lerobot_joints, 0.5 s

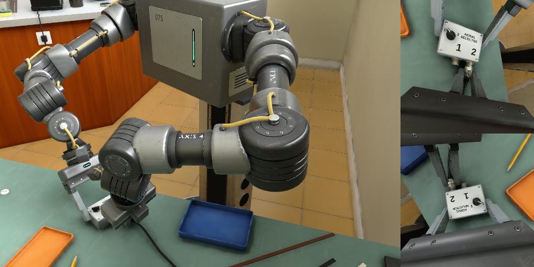R joints 69 5 -77 87 -65 -13 -110, 485 123 821, -1 57 -82, 100 1 0, 80. L joints 82 43 -93 105 -68 13 -114, 458 199 820, -19 -39 -90, -98 -1 21, 17. Torso joints 671. Base. Camera 739 712 1397, -60 -60 -53, -71 70 0
{"right_j1.pos": 69.0, "right_j2.pos": 5.0, "right_j3.pos": -77.2, "right_j4.pos": 87.1, "right_j5.pos": -64.8, "right_j6.pos": -12.6, "right_j7.pos": -109.8, "right_grip.pos": 72, "left_j1.pos": 81.8, "left_j2.pos": 42.7, "left_j3.pos": -92.7, "left_j4.pos": 105.1, "left_j5.pos": -68.5, "left_j6.pos": 13.0, "left_j7.pos": -113.9, "left_grip.pos": 15, "t1.pos": 670.7, "forward.pos": 0.0, "left.pos": 0.0, "turn_left.pos": 0.0}

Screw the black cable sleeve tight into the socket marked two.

{"right_j1.pos": 68.9, "right_j2.pos": 5.0, "right_j3.pos": -77.3, "right_j4.pos": 86.8, "right_j5.pos": -64.6, "right_j6.pos": -12.8, "right_j7.pos": -109.8, "right_grip.pos": 59, "left_j1.pos": 80.4, "left_j2.pos": 48.4, "left_j3.pos": -93.1, "left_j4.pos": 121.2, "left_j5.pos": -60.3, "left_j6.pos": -9.7, "left_j7.pos": -112.9, "left_grip.pos": 7, "t1.pos": 669.6, "forward.pos": 0.2, "left.pos": 0.0, "turn_left.pos": 0.0}
